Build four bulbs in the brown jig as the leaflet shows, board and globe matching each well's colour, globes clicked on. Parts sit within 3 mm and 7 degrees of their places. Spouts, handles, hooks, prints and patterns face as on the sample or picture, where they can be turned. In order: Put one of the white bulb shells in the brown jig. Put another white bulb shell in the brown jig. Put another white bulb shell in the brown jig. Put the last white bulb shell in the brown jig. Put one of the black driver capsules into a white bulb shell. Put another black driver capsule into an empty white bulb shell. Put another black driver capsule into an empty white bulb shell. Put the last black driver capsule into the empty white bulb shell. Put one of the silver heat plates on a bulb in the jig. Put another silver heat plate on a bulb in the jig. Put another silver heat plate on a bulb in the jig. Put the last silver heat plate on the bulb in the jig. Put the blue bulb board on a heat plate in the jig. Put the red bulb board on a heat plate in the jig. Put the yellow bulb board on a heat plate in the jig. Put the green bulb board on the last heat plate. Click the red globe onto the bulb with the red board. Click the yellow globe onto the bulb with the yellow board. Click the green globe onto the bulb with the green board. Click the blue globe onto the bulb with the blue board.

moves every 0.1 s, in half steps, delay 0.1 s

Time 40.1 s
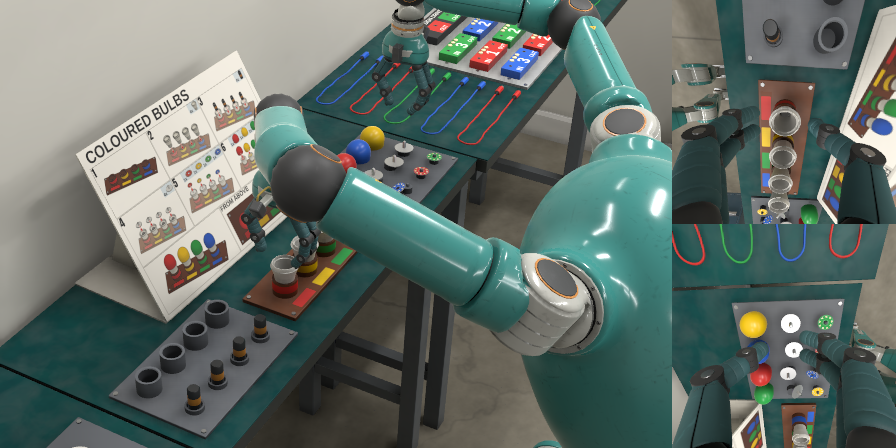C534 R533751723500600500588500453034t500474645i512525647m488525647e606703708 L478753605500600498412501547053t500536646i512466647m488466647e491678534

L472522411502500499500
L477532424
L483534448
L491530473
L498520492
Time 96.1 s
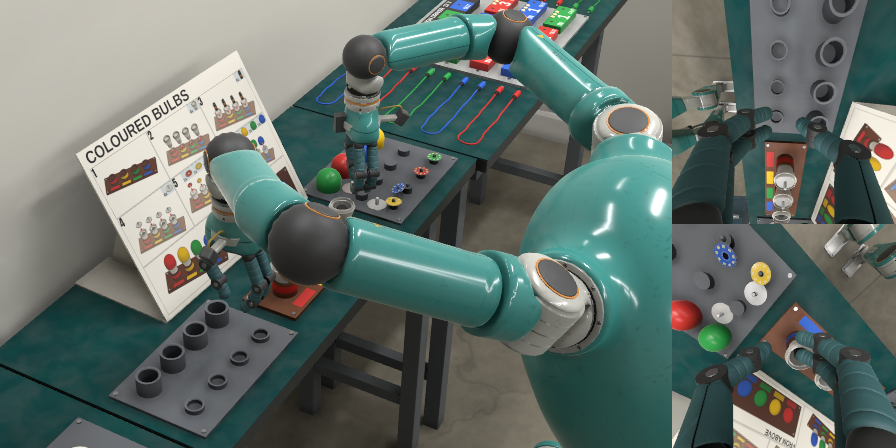C534 R511756662499600500524500403026t500478645i512521647m488521647e575705699 L464751576500600500412500547025t500522646i512479647m488479646e492680507

R521512532500538500500
R522516534499536498500e530498514
R523518536499536498500e533498512
R523526536500536500500e534504514
R522534534500532500500e531510513
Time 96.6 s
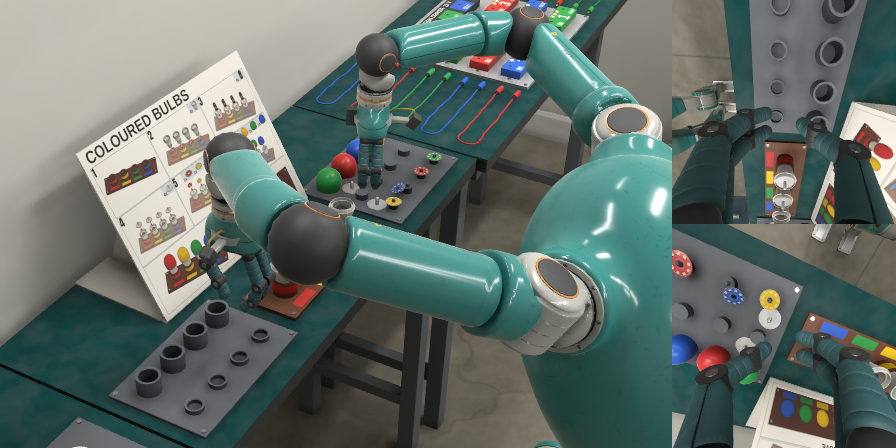C534 R517761672500600500489500401026t500478645i512521647m488521647e584705703 L464751576500600500412500547025t500522646i512479647m488479646e492680507

R515532524500520500500
R508530512
R502518504
R500508500
hold
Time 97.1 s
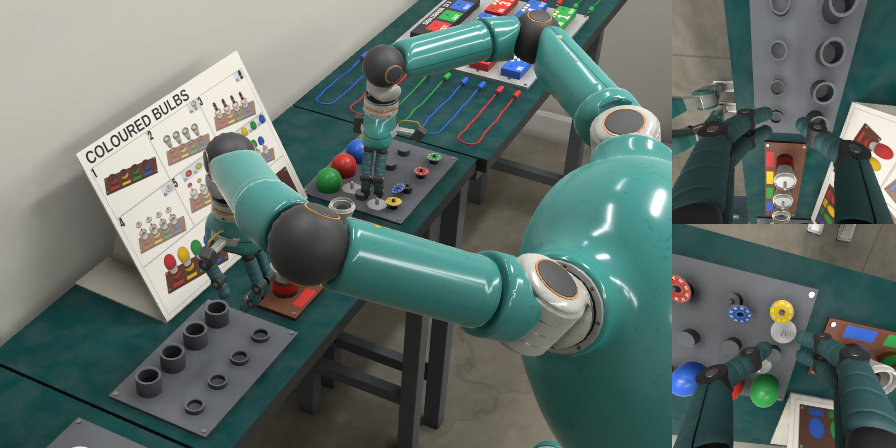C534 R520767676500600500477500403026t500478645i512521647m488521647e589708705 L464751576500600500412500547025t500522646i512479647m488479646e492680507

R500500500
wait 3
R499514503t500505500i500495500m500495500
R497528504
R499532503t500505500i500495500m500495500
R500524500t500505500i500495500m500495500
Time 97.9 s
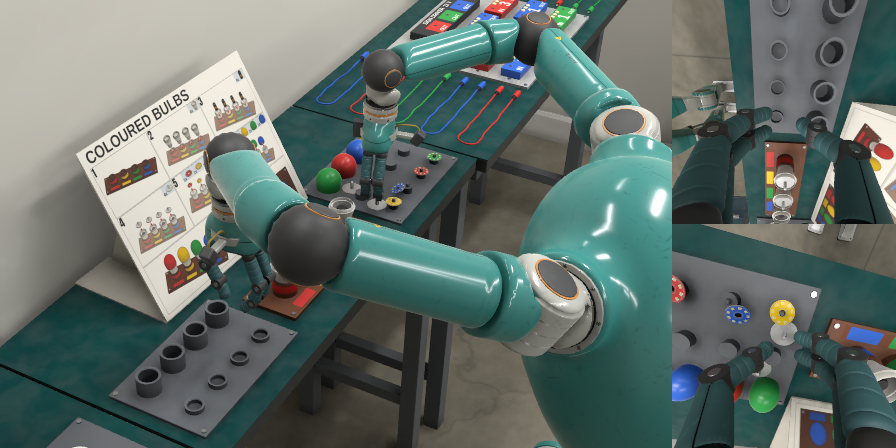C534 R520770676500600500478500403020t500481645i512518647m488518647e588709705 L464751576500600500412500547025t500522646i512479647m488479646e492680507

R500514500t500505500i500495500m500495500
Rt500505500i500495500m500495500
Rt500505500i500494500m500495500
Rt500505500i500494500m500495500
Rt500505500i500494500m500495500
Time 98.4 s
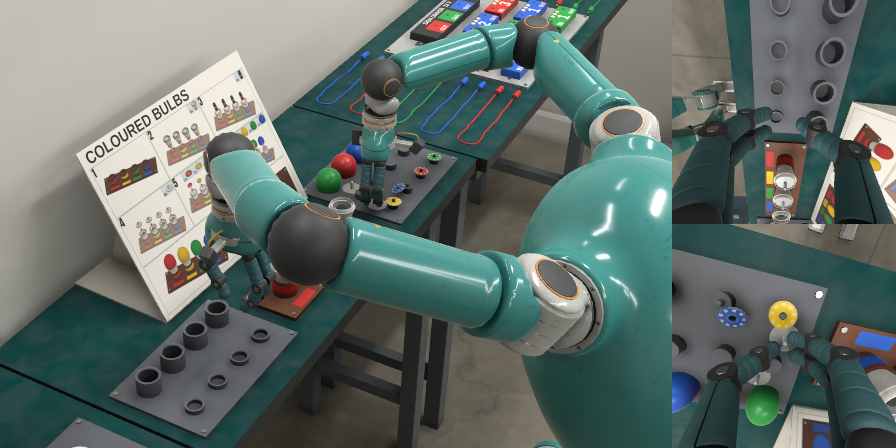C534 R519774676500600500478500403006t500488645i512511647m488511647e588711706 L464751576500600500412500547025t500522646i512479647m488479646e492680507

Rt500505500i500495500m500495500
Rt500502499i500497499m500499499
Rt500503498i500497498m500499499
hold
R496498500t500505499i500494498m500498500
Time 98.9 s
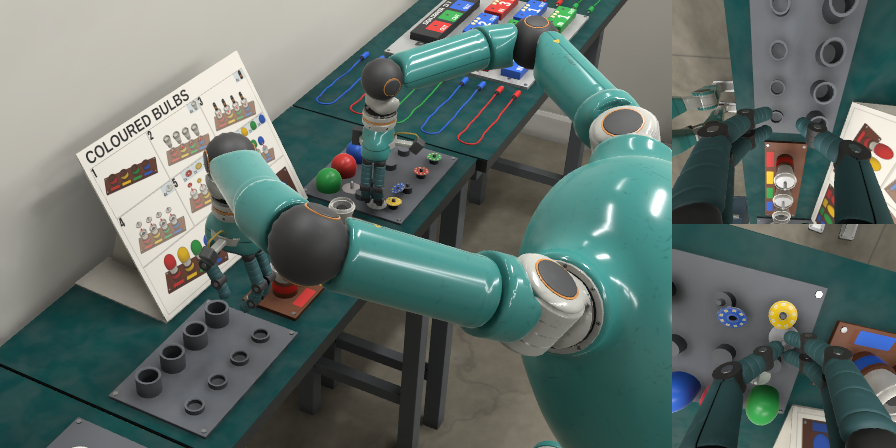C534 R519774676500600500478500403000t500491646i512508648m488506646e588711706 L464751576500600500412500547025t500522646i512479647m488479646e492680507

R492494502t500504499
R494494501
R497498499
hold
hold
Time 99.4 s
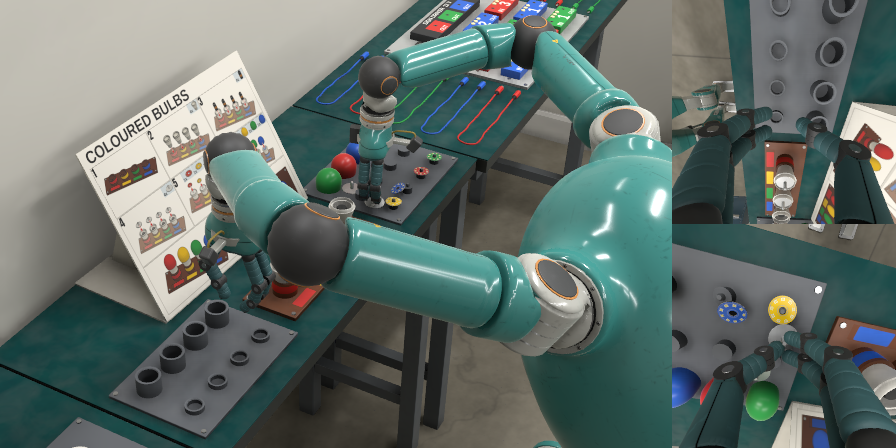C534 R518773677500600500478500403000t500492646i512508648m488504646e587711705 L464751576500600500412500547025t500522646i512479647m488479646e492680507

R500484500
R499464498
R491444487
R481436472
R468440451e455472478 Le500500500
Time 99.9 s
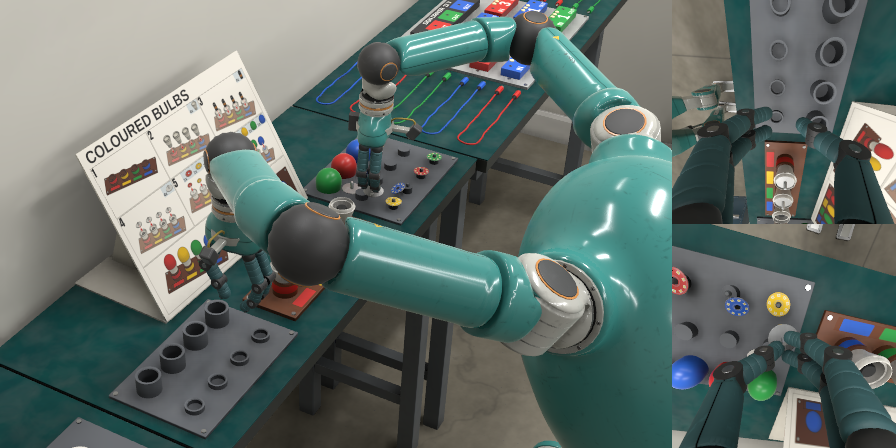C534 R517764675499600500478500403000t500492646i512508648m488504646e587708705 L464751576500600500412500547025t500522646i512479647m488479646e492680507

R457450434
R450462424
R449472423
R447480422499500503500
R448488421e436490450
